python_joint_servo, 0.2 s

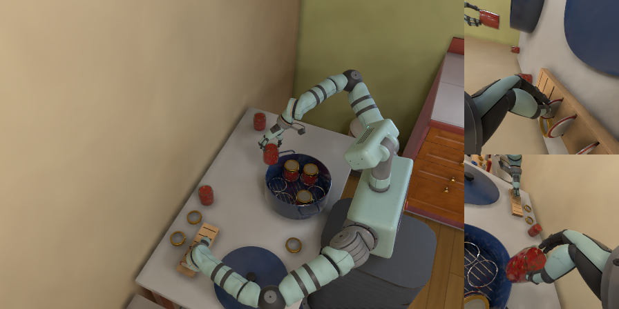R joints 115 72 -86 114 114 -63 45, 492 -104 1094, 0 0 -100, 74 67 0, 51, tips 12 9 105, 18 73 105, 3 73 105. L joints 55 69 -43 73 134 -67 -81, 608 352 900, 49 1 -87, -1 100 0, 0, tips 13 -32 105, 18 -44 106, 4 -43 106. Torso joints 217. Base. Camera 105 937 2345, 32 -57 -76, -90 -44 -4
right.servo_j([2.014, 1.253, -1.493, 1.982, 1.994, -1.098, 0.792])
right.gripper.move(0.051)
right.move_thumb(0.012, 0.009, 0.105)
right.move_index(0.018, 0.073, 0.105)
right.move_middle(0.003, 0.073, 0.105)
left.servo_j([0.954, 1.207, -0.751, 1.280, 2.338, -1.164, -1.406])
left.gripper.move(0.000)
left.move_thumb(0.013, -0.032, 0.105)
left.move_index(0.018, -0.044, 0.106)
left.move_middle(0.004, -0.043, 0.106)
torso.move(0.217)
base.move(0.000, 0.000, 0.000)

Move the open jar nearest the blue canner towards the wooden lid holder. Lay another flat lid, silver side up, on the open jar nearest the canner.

right.servo_j([2.042, 1.065, -1.535, 1.866, 1.913, -1.065, 0.903])
right.gripper.move(0.036)
right.move_thumb(0.014, 0.035, 0.100)
right.move_index(0.017, 0.055, 0.103)
right.move_middle(0.004, 0.065, 0.104)
left.servo_j([0.951, 1.204, -0.750, 1.274, 2.339, -1.164, -1.412])
left.move_thumb(0.014, -0.038, 0.103)
left.move_index(0.018, -0.040, 0.104)
left.move_middle(0.003, -0.040, 0.105)
